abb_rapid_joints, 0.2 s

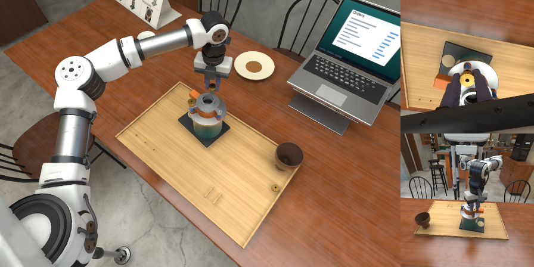R joints -48 104 89 79 76 94 -55, 824 74 931, 0 -1 -100, 39 -92 1, 24. Torso joints 556. Base. Camera 385 -250 1537, 38 34 -86, 64 -77 -2
MoveAbsJ [-47.8,103.7,88.8,79.1,76.4,93.6,-54.8], vmax, fine, tool0;
g_MoveTo 23.6;
Set_torso [556.4];
Set_base [0.0,0.0,0.0];

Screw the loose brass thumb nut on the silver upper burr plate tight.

MoveAbsJ [-47.8,102.4,87.2,79.1,77.9,95.0,-24.6], vmax, fine, tool0;
g_MoveTo 17.6;
